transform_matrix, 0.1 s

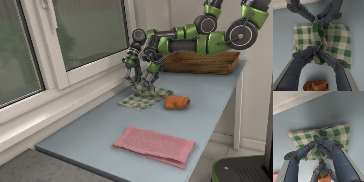R 639 -150 867, -1 0 -100, -68 -73 1, 0, tips 0 -15 145, 12 1 146, -12 3 146. L 566 -91 866, 38 -23 -90, -68 -73 -10, 0, tips 0 7 145, 12 -5 148, -12 -10 144. Base. Camera 555 957 1231, 7 -93 -35, -99 -3 -12
right matrix: 0.731 -0.682 -0.011 0.639 -0.682 -0.731 -0.002 -0.150 -0.007 0.009 -1.000 0.867; gripper: 0.000; thumb: 0.000 -0.015 0.145; index: 0.012 0.001 0.146; middle: -0.012 0.003 0.146
left matrix: 0.631 -0.677 0.379 0.566 -0.645 -0.729 -0.228 -0.091 0.430 -0.101 -0.897 0.866; gripper: 0.000; thumb: 0.000 0.007 0.145; index: 0.012 -0.005 0.148; middle: -0.012 -0.010 0.144
base: 0.000 0.000 0.000

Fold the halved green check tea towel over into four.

right matrix: 0.731 -0.682 -0.003 0.665 -0.682 -0.731 0.001 -0.123 -0.002 0.001 -1.000 0.830; thumb: 0.000 0.003 0.137; index: 0.012 -0.014 0.139; middle: -0.012 -0.010 0.140
left matrix: 0.631 -0.675 0.382 0.592 -0.645 -0.730 -0.223 -0.064 0.430 -0.106 -0.897 0.829; thumb: 0.000 -0.003 0.140; index: 0.012 0.010 0.142; middle: -0.012 -0.007 0.143
